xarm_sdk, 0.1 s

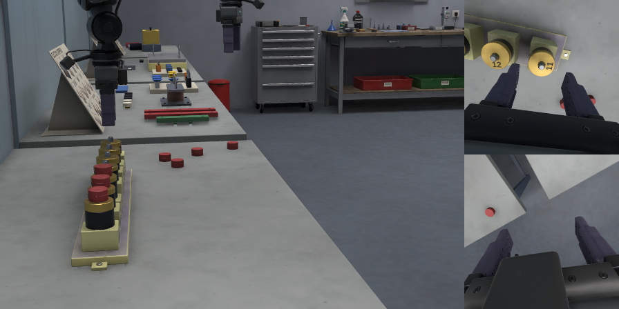R 348 -535 272, 0 0 -100, 0 -100 0, 94. L 520 56 150, 0 0 -100, 34 -94 0, 62. Base. Camera -71 1508 415, 20 -95 -22, -98 -20 -1
right.set_servo_cartesian([348.3, -535.1, 271.7, -180.0, 0.0, 0.0])
right.set_gripper_position(850)
left.set_servo_cartesian([519.8, 55.9, 150.2, -179.9, 0.0, 19.7])
left.set_gripper_position(565)
base.move(0.0, 0.0, 0.0)

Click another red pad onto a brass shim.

right.set_servo_cartesian([348.2, -535.4, 271.6, -180.0, 0.0, 0.0])
left.set_servo_cartesian([519.7, 55.9, 149.9, -179.9, 0.0, 19.7])
base.move(1.4, -6.0, 0.2)
